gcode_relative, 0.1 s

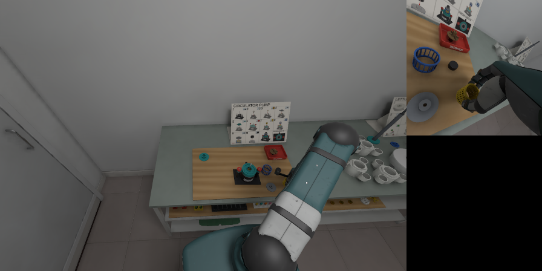R 402 -412 843, 0 0 -100, 62 -78 0, 34, tips 15 20 124, 25 69 126, 6 69 125. Camera 19 158 1739, 67 -12 -73, -18 -98 0

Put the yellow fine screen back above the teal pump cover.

G91 G1 X1.6 Y3.0 Z22.4 A0.1 B-0.1 C0.2 S18.9
M100 (thumb) 0.0 1.3 -0.6
